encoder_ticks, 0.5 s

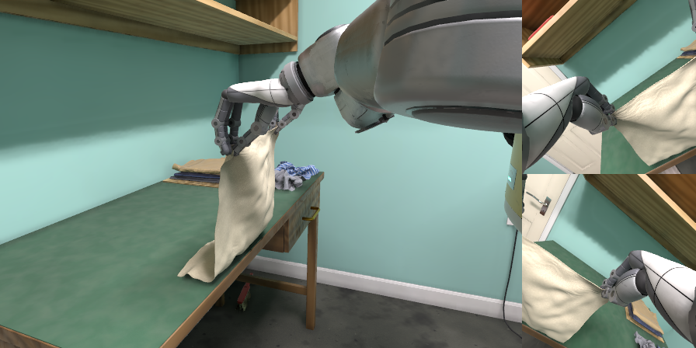R joints 84 42 -65 130 33 -103 93, 612 -15 1078, 43 1 -90, 90 4 43, 0, tips 18 48 133, 27 54 136, 6 50 135, -11 51 131. L joints 85 80 -77 141 34 -74 93, 610 208 1070, 43 -1 -90, -90 2 -43, 0, tips 18 -45 134, 26 -56 136, 7 -53 136, -11 -51 131. Torso joints 610. Base. Camera 340 742 1171, 37 -90 -25, -93 -38 -1
3006,2527,1305,3532,2424,871,3102,0,18,48,133,27,54,136,6,50,135,-11,51,131,3017,2953,1168,3652,2435,1206,3108,0,18,-45,134,26,-56,136,7,-53,136,-11,-51,131,610,0,0,2048

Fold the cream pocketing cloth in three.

2974,2522,1265,3472,2341,940,3086,0,23,87,109,17,27,121,5,38,127,-11,51,131,2980,2916,1132,3585,2337,1248,3124,0,23,-86,109,18,-29,122,5,-38,128,-11,-52,131,609,0,0,2048
